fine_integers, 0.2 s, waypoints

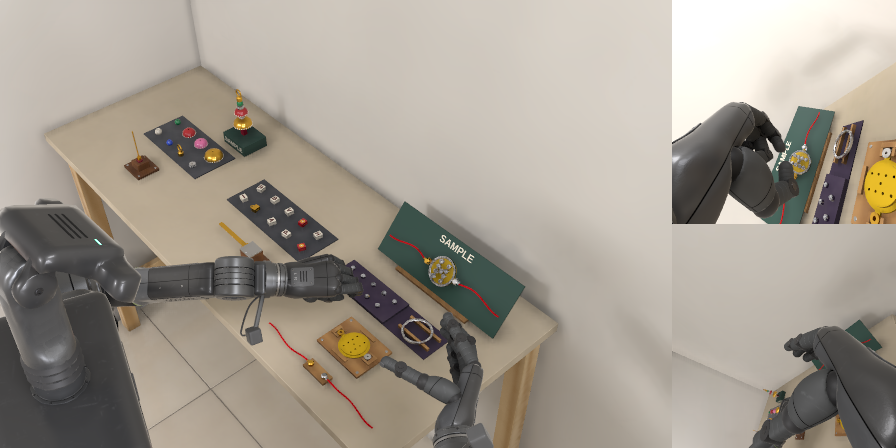R 466 -50 346, -28 94 17, 96 29 -5, 96, tips 15 -12 123, 21 106 124, 4 106 125, -13 107 122, -28 104 102. L 487 256 129, 68 14 -72, -67 53 -52, 4, tips 17 -33 106, 18 -61 108, 6 -43 74, -10 -40 66, -22 -39 59. Camera 115 -667 1228, 26 69 -68, 92 -39 -4
46634,-4955,34640,-9142,-11612,-10144,9600,1495,-1202,12307,2111,10563,12425,395,10632,12533,-1254,10667,12163,-2814,10435,10223,48664,25566,12852,-12110,20757,-3107,393,1749,-3316,10615,1820,-6069,10779,645,-4349,7423,-967,-4022,6585,-2155,-3878,5950

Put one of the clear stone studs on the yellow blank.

46596,-4975,34659,-9139,-11620,-10147,9600,1492,-1200,12307,2112,10562,12425,393,10631,12533,-1256,10666,12164,-2815,10434,10224,49815,26123,12078,-12304,21695,-2862,1267,1749,-2665,10715,1720,-6727,10780,610,-4356,7387,-975,-4101,6590,-2050,-3876,5957
